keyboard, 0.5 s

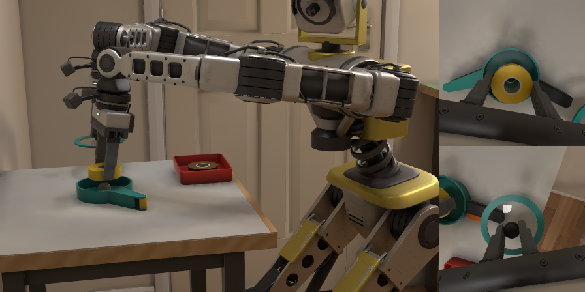R -265 356 1519, -14 98 -11, -63 0 77, 24. L -232 390 1360, -16 99 -6, -38 0 92, 63. Base. Camera 445, 0 25 97, 100 2 0

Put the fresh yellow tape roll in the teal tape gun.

R> x24 L> a1 f22 s1 x5
